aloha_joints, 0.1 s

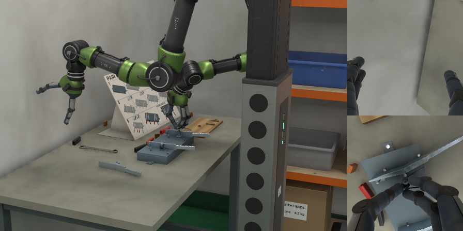R joints -37 -32 113 -33 -58 -120, 277 -133 887, -3 0 -100, -98 19 3, 2, tips 0 -11 145, 12 13 146, -12 2 144. L joints 0 8 97 0 -101 0, 621 221 1022, 71 0 -71, -71 0 -71, 126, tips 0 75 145, 12 -74 147, -12 -74 147. Torso joints 798. Base. Camera -558 1832 1549, 38 -88 -28, -92 -40 0
[-0.001, 0.147, 1.697, -0.004, -1.758, 0.000, 1.00, 0.000, 0.075, 0.145, 0.012, -0.074, 0.147, -0.012, -0.074, 0.147, -0.651, -0.556, 1.975, -0.582, -1.017, -2.090, 0.01, 0.000, -0.011, 0.145, 0.012, 0.013, 0.146, -0.012, 0.002, 0.144, 0.798, 0.000, 0.000, 0.000]

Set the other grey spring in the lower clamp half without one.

[-0.001, 0.147, 1.697, -0.004, -1.758, 0.000, 1.00, 0.000, 0.075, 0.145, 0.012, -0.074, 0.147, -0.012, -0.074, 0.147, -0.662, -0.556, 1.964, -0.599, -1.011, -2.069, 0.00, 0.000, -0.006, 0.143, 0.012, 0.004, 0.143, -0.012, 0.001, 0.144, 0.798, 0.000, 0.000, 0.000]
